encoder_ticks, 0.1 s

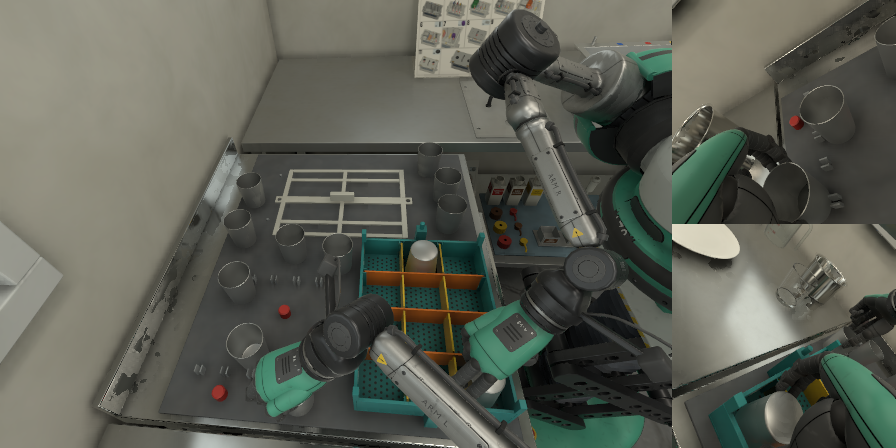R joints 128 -7 -104 106 71 -65 91, 364 210 78, 1 -1 -100, 86 50 1, 54, tips 15 11 124, 24 80 126, 6 81 126, -10 43 57, -22 41 51. L joints 96 49 -82 91 55 -74 60, 650 241 76, 0 -1 -100, -96 -27 1, 53, tips 15 -12 124, 24 -80 126, 6 -80 126, -10 -40 65, -21 -39 59. Torso joints 176. Base. Camera 533 398 624, 11 -66 -74, -99 -9 -7
3504,1971,866,3251,2856,1314,3088,54,15,11,124,24,80,126,6,81,126,-10,43,57,-22,41,51,3145,2610,1120,3089,2675,1202,2736,53,15,-12,124,24,-80,126,6,-80,126,-10,-40,65,-21,-39,59,176,0,0,2048

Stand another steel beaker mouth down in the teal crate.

3490,1996,896,3261,2850,1288,3076,78,15,-1,124,23,94,126,6,95,126,-10,41,64,-22,40,55,3159,2617,1132,3098,2691,1191,2732,36,16,-33,122,23,-71,124,6,-71,123,-10,-40,62,-20,-39,56,176,0,0,2048
